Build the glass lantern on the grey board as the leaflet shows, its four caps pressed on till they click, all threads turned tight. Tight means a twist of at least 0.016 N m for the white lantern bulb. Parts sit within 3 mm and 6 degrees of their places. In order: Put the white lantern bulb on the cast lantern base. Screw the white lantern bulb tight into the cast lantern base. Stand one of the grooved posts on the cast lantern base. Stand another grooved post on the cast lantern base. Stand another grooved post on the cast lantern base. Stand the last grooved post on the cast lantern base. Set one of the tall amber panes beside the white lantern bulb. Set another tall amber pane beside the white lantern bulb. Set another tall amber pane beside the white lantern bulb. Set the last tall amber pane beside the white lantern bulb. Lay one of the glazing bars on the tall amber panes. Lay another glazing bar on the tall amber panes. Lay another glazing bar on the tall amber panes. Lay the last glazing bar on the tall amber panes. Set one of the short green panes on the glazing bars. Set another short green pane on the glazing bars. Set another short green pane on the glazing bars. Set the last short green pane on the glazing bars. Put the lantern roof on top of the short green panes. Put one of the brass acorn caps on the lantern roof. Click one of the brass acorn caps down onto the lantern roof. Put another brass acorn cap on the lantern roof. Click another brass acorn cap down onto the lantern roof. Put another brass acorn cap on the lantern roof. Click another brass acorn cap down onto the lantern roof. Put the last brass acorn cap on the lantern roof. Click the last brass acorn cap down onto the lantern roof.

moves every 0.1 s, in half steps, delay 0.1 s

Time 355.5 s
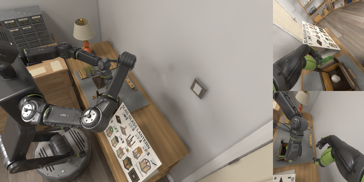C552 R494674420500600501501499600041t515519624i524575626m506575625r490541566l478539559e467650331 L472727413500600493449506586000t515459624i523447626m505446625r490459558l480462554e394682472

L492500504
L497500505
L500500503
L498502499
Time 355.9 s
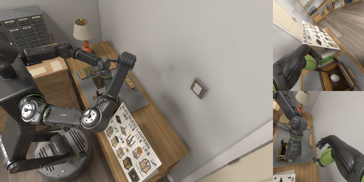C552 R494674420500600501501499600041t515519624i524575626m506575625r490541566l478539559e467650331 L472727414500600493448506585000t515459624i523447626m505446625r490459558l480462554e394682473

L497502498
hold
hold
hold
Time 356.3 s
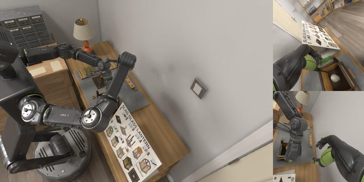C552 R494674420500600501501499600041t515519624i524575626m506575625r490541566l478539559e467650331 L472728413500600493449506586000t515459624i523447626m505446625r490459558l480462554e394683472

L496502499498498496500
L494508501496498495500
L495512504495498494500
L494514505494498491500
